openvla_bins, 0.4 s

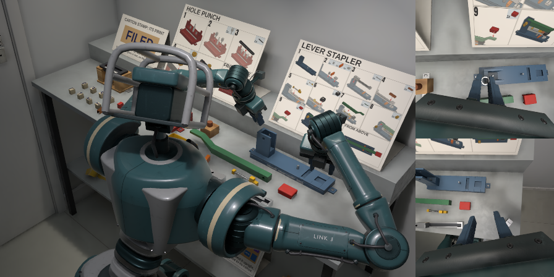R 312 79 1243, 17 52 83, 90 25 -35, 40. L 168 -62 1511, 39 57 72, 54 49 -68, 15. Base. Camera 966, 1 -82 -58

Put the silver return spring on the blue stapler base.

128 128 128 128 128 128 93 183 157 92 128 151 144 0 128 128 128
